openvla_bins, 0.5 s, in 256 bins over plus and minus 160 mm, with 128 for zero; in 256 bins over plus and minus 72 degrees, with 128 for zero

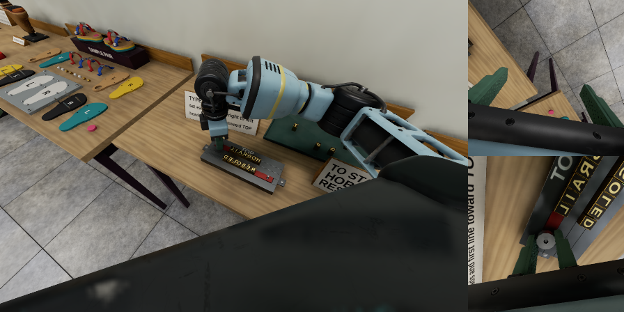R -49 -46 513, -1 56 83, 19 82 -55, 26. L -363 -41 180, 0 56 83, -95 25 -17, 110. Base. Head -17 56. Camera 439, 0 -56 -83

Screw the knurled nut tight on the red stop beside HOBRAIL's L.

128 128 128 128 127 127 95 128 128 128 128 128 128 255 128 128 128 128 128
